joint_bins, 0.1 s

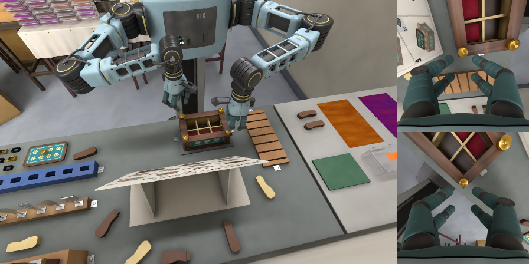R joints 77 41 -74 132 87 -102 136, 324 -97 154, 0 0 -100, 69 -72 0, 31, tips 19 -24 131, 19 23 132, -19 23 131, -19 -23 131. L joints 94 35 -94 104 -88 87 -122, 452 94 139, 1 0 -100, -98 19 -1, 30, tips 19 23 131, 19 -23 131, -19 -23 131, -19 23 131. Torso joints 670. Base. Camera 840 -119 691, -56 11 -82, 20 98 -1

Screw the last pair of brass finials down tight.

129 127 129 124 129 128 87 68 128 128 128 128 128 128 128 128 128 128 128 128 128 130 129 133 127 127 171 69 128 128 128 128 128 128 128 128 128 128 128 128 128 128 128 128
